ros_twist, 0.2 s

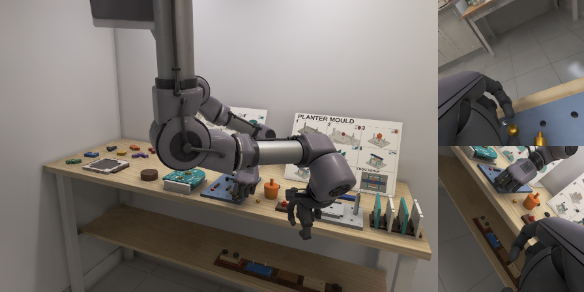R 358 -156 85, -1 2 -100, 30 95 2, 20, tips 15 22 108, 23 71 110, 5 43 74, -11 40 66, -27 38 59. L 349 199 14, -11 12 -99, 51 86 5, 13, tips 16 -27 108, 23 -66 110, 5 -44 75, -11 -40 66, -27 -38 59. Base. Camera -83 -730 511, 34 89 -28, 94 -35 2

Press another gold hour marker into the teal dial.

right_twist: {linear: {x: 0.000, y: 0.000, z: 0.000}, angular: {x: 0.00, y: 0.00, z: 0.00}}
right_gripper: {position: 0.020}
right_thumb: {thumb_x: 0.000, thumb_y: 0.000, thumb_z: 0.000}
right_index: {index_x: 0.000, index_y: 0.000, index_z: 0.000}
right_middle: {middle_x: 0.000, middle_y: 0.000, middle_z: 0.000}
right_ring: {ring_x: 0.000, ring_y: 0.000, ring_z: 0.000}
right_little: {little_x: 0.000, little_y: 0.000, little_z: 0.000}
left_twist: {linear: {x: 0.002, y: 0.000, z: -0.031}, angular: {x: 0.00, y: 0.00, z: 0.00}}
left_gripper: {position: 0.013}
left_thumb: {thumb_x: 0.000, thumb_y: 0.000, thumb_z: 0.000}
left_index: {index_x: 0.000, index_y: 0.000, index_z: 0.000}
left_middle: {middle_x: 0.000, middle_y: 0.000, middle_z: 0.000}
left_ring: {ring_x: 0.000, ring_y: 0.000, ring_z: 0.000}
left_little: {little_x: 0.000, little_y: 0.000, little_z: 0.000}
cmd_vel: {linear: {x: 0.000, y: 0.000}, angular: {z: 0.00}}
